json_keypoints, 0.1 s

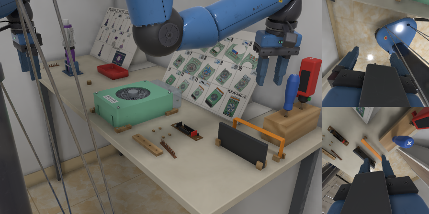R 369 -469 199, 9 4 -99, 43 -90 0, 36. L 274 229 167, 0 0 -100, -52 -85 0, 94. Base. Camera -393 -468 451, 84 33 -42, 36 -93 0
{"right": {"points": [358.1, -473.9, 318.2, 357.3, -443.2, 198.8, 381.5, -493.9, 198.9]}, "left": {"points": [274.0, 229.1, 287.2, 244.3, 180.2, 167.3, 303.5, 277.6, 167.1]}, "base": [0.0, 0.0, 0.000]}

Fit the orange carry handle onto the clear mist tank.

{"right": {"points": [355.8, -468.1, 290.3, 346.7, -439.7, 170.8, 378.1, -486.2, 170.5]}, "left": {"points": [274.2, 229.1, 287.2, 244.5, 180.2, 167.3, 303.7, 277.6, 167.1]}, "base": [-0.1, 0.0, 0.000]}
